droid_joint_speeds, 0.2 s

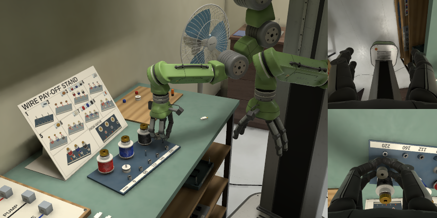R joints 23 -23 63 60 43 -125 7, 426 -345 64, -1 -1 -100, 97 23 -1, 0, tips 18 -7 146, 18 6 146, -18 20 147, -18 -22 146. L joints -28 -42 96 53 128 137 -114, 388 35 171, 0 0 -100, 0 -100 0, 126, tips 18 74 147, 18 -74 147, -18 -74 147, -18 74 147. Torso joints 755. Base. Camera 1255 439 748, -65 -61 -45, -67 74 -3

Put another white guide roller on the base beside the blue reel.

[-0.27, 0.81, -0.23, -0.67, -0.09, 0.15, 0.47, 1.00, 0.000, 0.000, 0.000, 0.000, 0.000, 0.000, 0.000, 0.000, 0.000, 0.000, 0.000, 0.000, 0.00, 0.00, 0.02, 0.03, -0.06, 0.08, -0.05, 0.00, 0.000, 0.000, 0.000, 0.000, 0.000, 0.000, 0.000, 0.000, 0.000, 0.000, 0.000, 0.000, -0.015, 0.000, 0.000, 0.00]
